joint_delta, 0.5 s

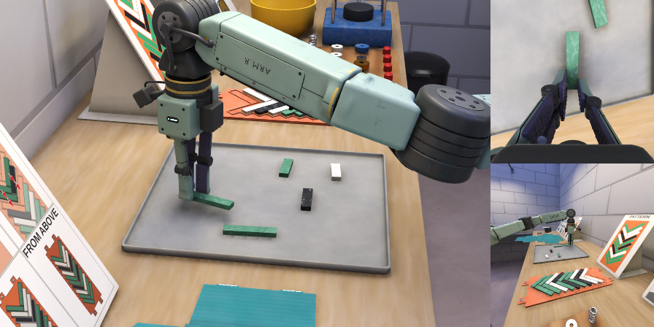R joints -56 102 80 78 80 102 -7, 786 156 43, 0 0 -100, 31 95 0, 14. Torso joints 542. Base. Camera 564 1111 586, 13 -88 -46, -99 -15 1

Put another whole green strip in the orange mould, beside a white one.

R565524496545453483193486 B500500500
